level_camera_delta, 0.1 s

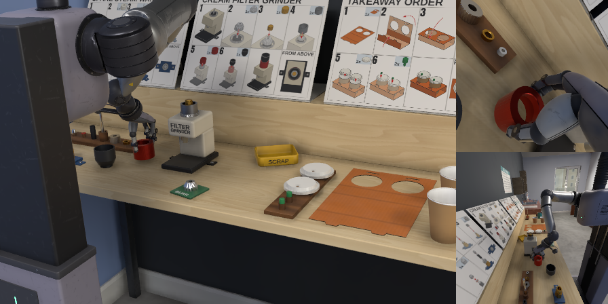R -265 555 1578, 0 100 0, 50 0 87, 52, tips 13 7 104, 20 72 105, 5 71 105, -9 36 47. Base. Camera 603, -2 35 94, 100 5 0

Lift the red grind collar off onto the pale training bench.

R501512500499500503486t501530494i498485499m501486497r500500500 B500500500
